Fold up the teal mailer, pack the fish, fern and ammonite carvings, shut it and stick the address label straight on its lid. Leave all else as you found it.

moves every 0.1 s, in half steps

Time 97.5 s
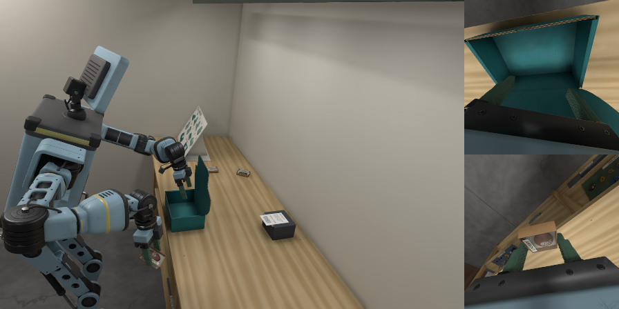C525 R452696454517599496520500598057e384635406 L467699567531595498506500600104e402668624

L485502544
L472502584500500503500
L464504605
L461504606
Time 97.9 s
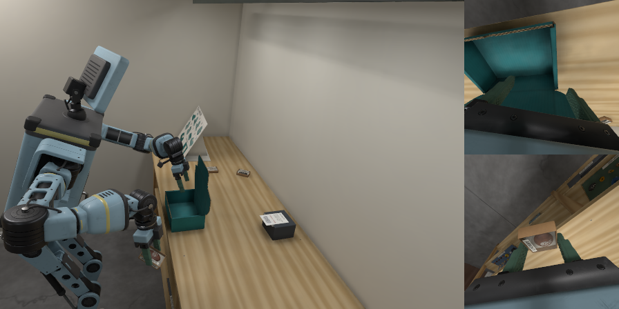C525 R452696454517599497520500598057e384635406 L462699582530595498506500600104e396671637

L463504604500500503500
L464504603e449502582
L465504604
L465504604500500503500
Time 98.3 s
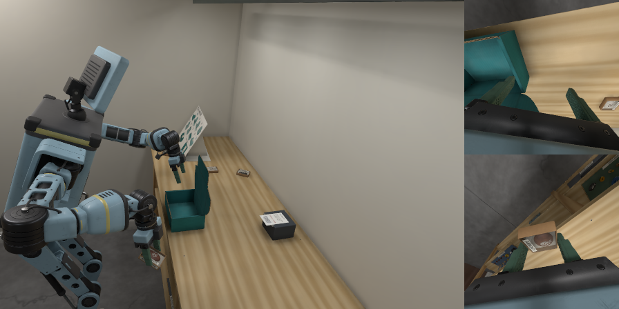C525 R452696454517599497520500598057e384635406 L453700607529596498506500600104e385673655

L464502603
R501500508 L464502605500498503500
R508502546499494494500 L463504604
R514506588501488488500 L465504604500500503500
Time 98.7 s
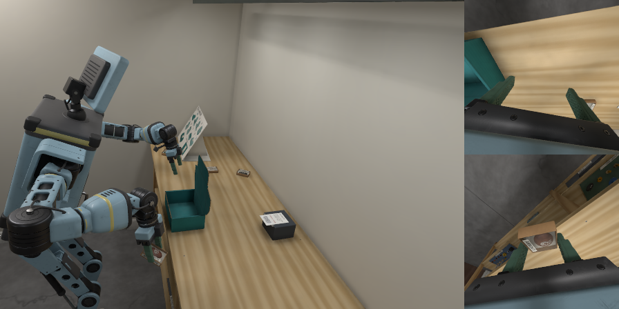C525 R452697458518598497518500598057e387636406 L446701626528596498505500600104e371672668

R516506609501484486500 L465506604
R517506615501484486500 L465506604500500503500e431480546
R518506613502484487500 L464508603e432478542
R517506612502484487500 L465510604
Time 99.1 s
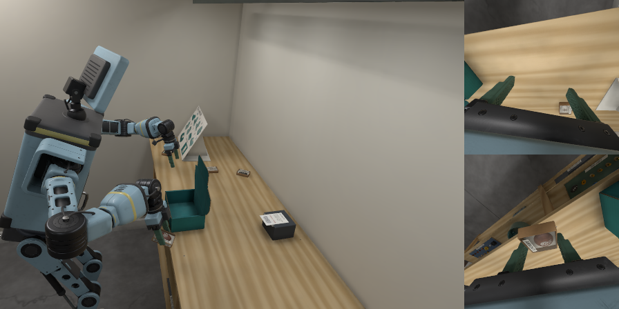C525 R456698482529596500507498600057e404644413 L439702649526596499506500600104e356669678

R517506612502484487500 L464516603
R517506612501486486500e586540569 L464516603499500502500
R517506612501486486500e582536578 L465516604
R517504612501484486500e575536583 L467518602
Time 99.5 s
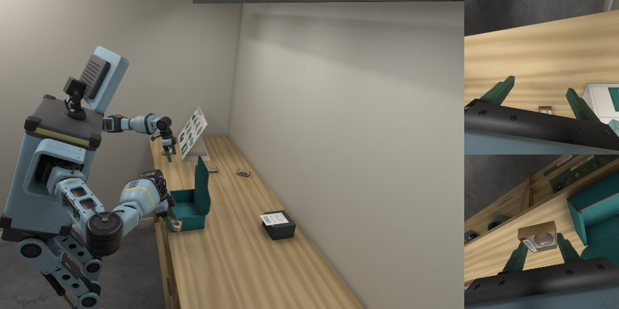C525 R460699509539592505494497600057e423653428 L430705674526597498506500600104e342666684

R517504612502484487500e566534586 L467518602
R517506612502484487500e559532591 L465520601
R518502613501484486500e554526595 L464516603
R515506614501484486500e546524596 L464520603
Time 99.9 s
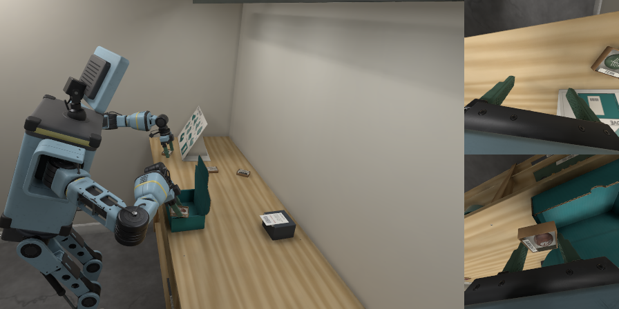C525 R463700530546588510483498599057e436660447 L423709693525597498506500600104e333662687

R514504612502486487500e537518595 L467518602
R515504611502486487500e530514594 L467518602
R517506612501484486500e524514595 L465520601
R515504604501484486500e517510588 L465516601
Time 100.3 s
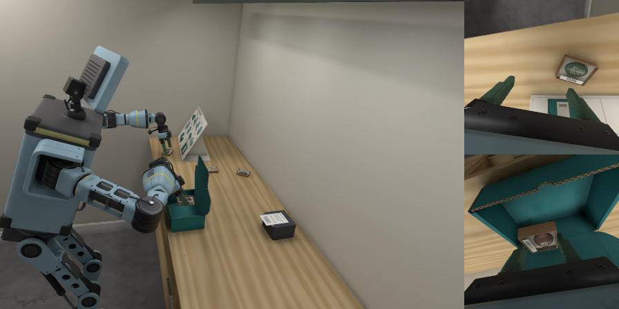C525 R467701554553583516472499596057e443663468 L416713715525597498506500600104e331661687

R508502566502490491500 L465516601
L470516595
L482510558
hold
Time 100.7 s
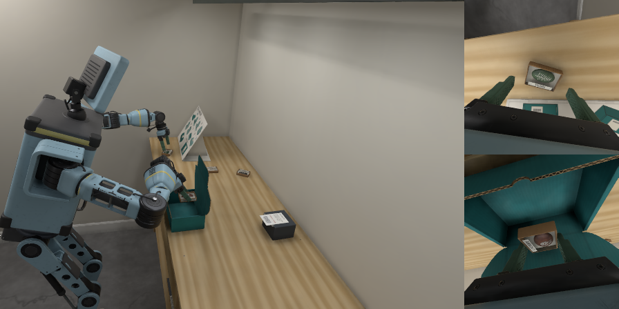C525 R468702563556581519468500595057e444664475 L410716734525597498506501600104e336661686

hold
hold
hold
R504538498 L512512501500508500500
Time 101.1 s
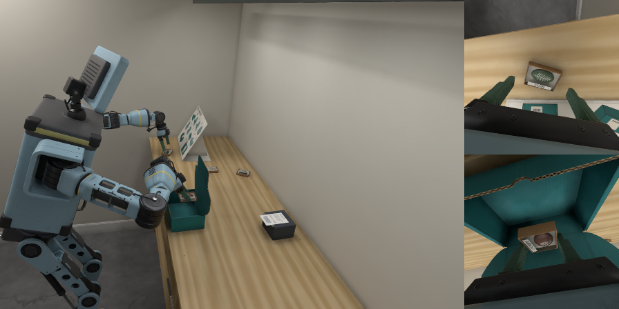C525 R468702563556581519468500595057e444664475 L410716734525597499506500600104e336661686

R506576495 L522524501500516500500
R505588496 L520534500500512500500
R503574500e490528497 L509534502
R498558499 L499534502
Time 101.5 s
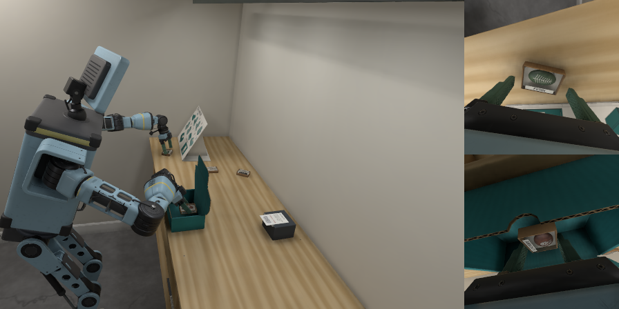C525 R469718562556581519468500595057e442671474 L413723734525597497513500599104e342664685

R498542499 L497528500500500500486
R500530500 L500518500
R500518500500500500514 L501510498500500500470
L500504500
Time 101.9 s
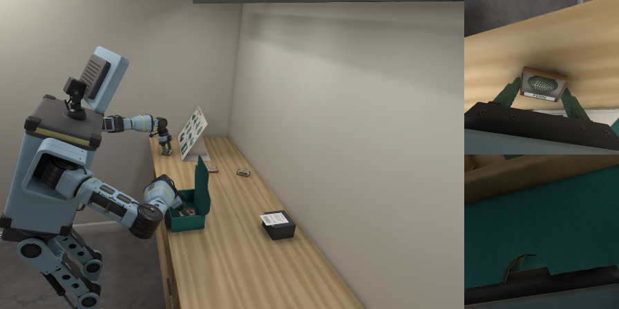C525 R469725562556581519468500595071e440674474 L413727734525597497513500599078e343666684

R499502502
hold
R500500500
hold
R500492500 L500496500
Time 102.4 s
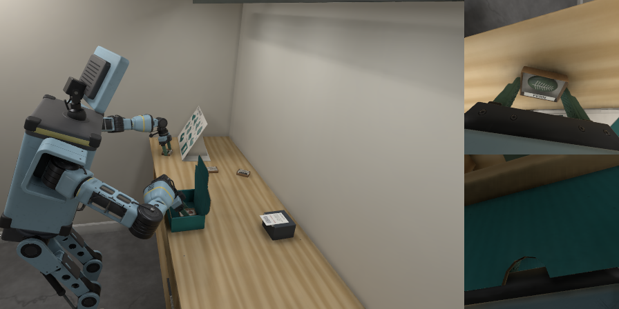C525 R469725562556581519468500595071e440675474 L413727734525597497513500599077e343666684

R500454500 L501470498
R501412498e517458498 L502444494
R498398489e517448490 L507440470500504500500
R495410476499496502479e512452477 L515456444500510500500
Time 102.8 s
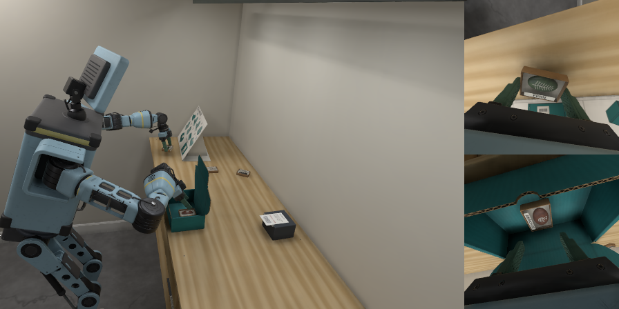C525 R468710561556581519468500595071e443668473 L413718732525597497514500599077e340663685

R493432452495482504500 L523470422500514500500
R488454429492468507500 L526478407498516499500e476494505
R485470409491460508500 L529480400498516499500e485494504
R483478398490458510500 L528482399500516500500
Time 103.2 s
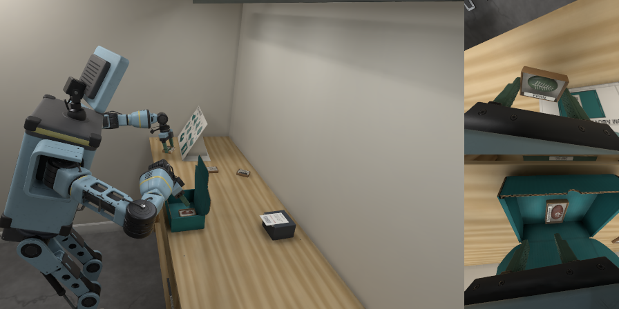C525 R466699547548584526449502586050e440658456 L419712713525597494525499597077e334661687

R480486393490458510500 L528484399499516502500
R481484394490458510500 L531482401498516499500
R480486393490456510500 L531482401498518499500
R480484393490458510500 L528482401500518500500
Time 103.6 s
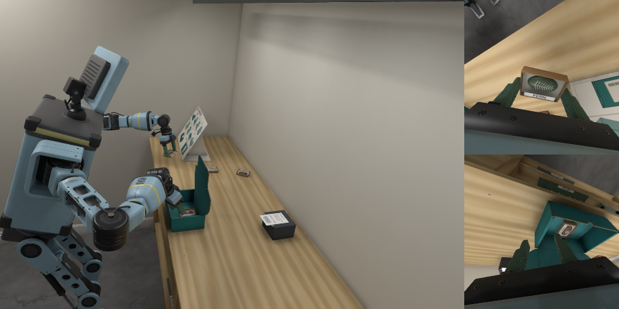C525 R461695521530589533422503563050e426651431 L426708689524597490538500593077e336663686

R481484391490458510500 L528480401500516500500
R481484391490456510500 L529482400499516502500
R481486391488456509500 L531482401499516502500
R481486399490460507500 L530484403500516500500e545506486
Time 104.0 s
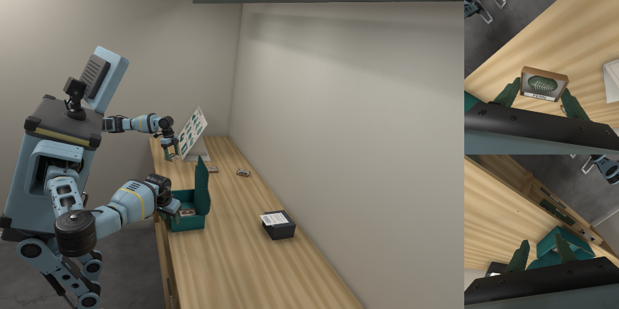C525 R458692501516593534408501539050e409644416 L432705670522597488547500588077e344666684

R488490436494474505500 L529486400500518500500
L528488401500518500500
R500502500 L531494401498520499500
R502502501500500500500 L531496401498524499500
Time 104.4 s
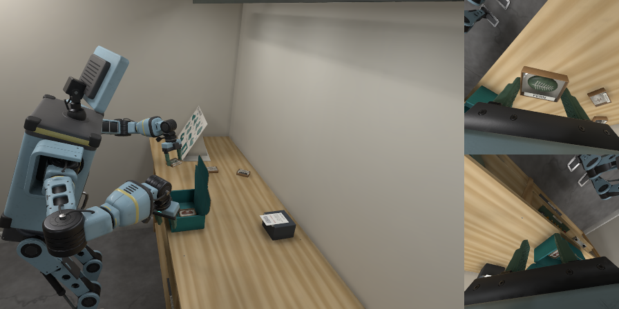C525 R456691493510594533404500528050e404642413 L439703646520597484561500579077e355668679

R500500500 L529498400500524500500
L529498400500524500500
L529500400500524500500
L531500401500524500500
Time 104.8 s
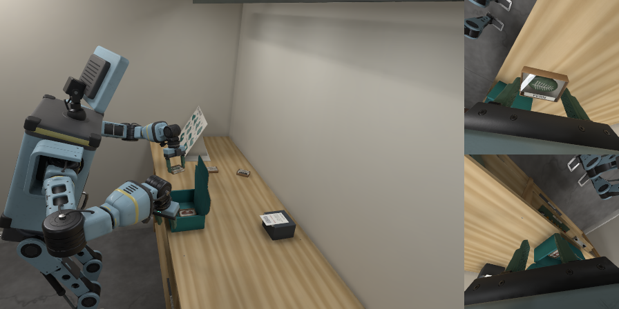C525 R456691493510594533404500528050e404642413 L445703624517597481574500567077e369671670

L529502400500526500500
L529500400498526499500
L529500400498524499500e559494444
L529500400500524500500
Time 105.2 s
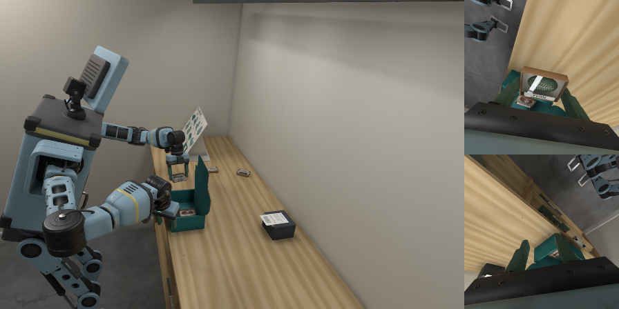C525 R456691493510594533404500528050e404642413 L452703602513597478585500552077e382671658

L529498400500524500500
L529500400500524500500
L529500400500524497500
L526500407500522497500
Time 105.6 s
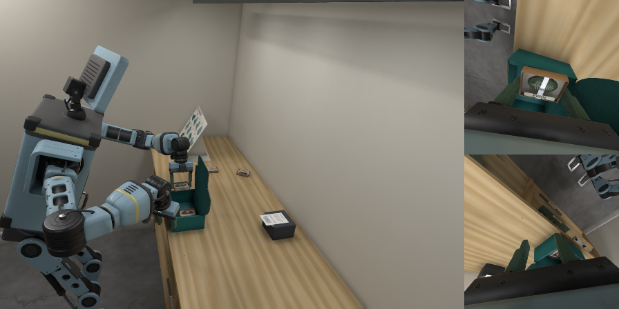C525 R456691493510594533404500528050e404642413 L458703581509597476593500536077e394670643

L517500443500514500500
L505498479
L500498500
hold
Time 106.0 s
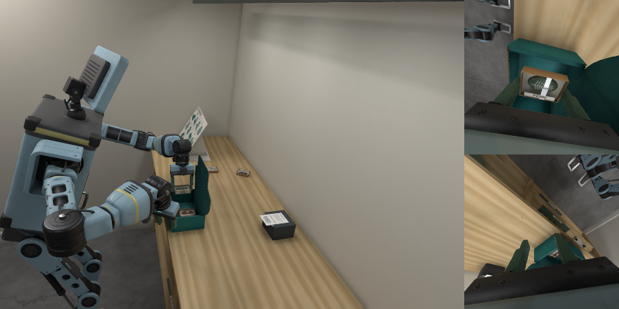C525 R456691493510594533404500528050e404642413 L459703576508597475595500532077e397668636

hold
hold
hold
L500500500
L499506494
